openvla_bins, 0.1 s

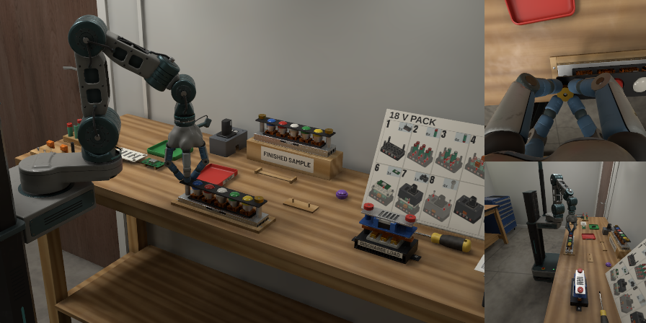R -162 38 1882, 0 92 40, 11 40 -91, 19, tips 0 -19 157, 20 0 157, 0 19 157, -19 0 157. Base. Camera 875, 0 -92 -40

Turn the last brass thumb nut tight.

128 128 128 128 167 145 7 128 125 130 133 128 130 128 133 131 123 128 131 128 128 128
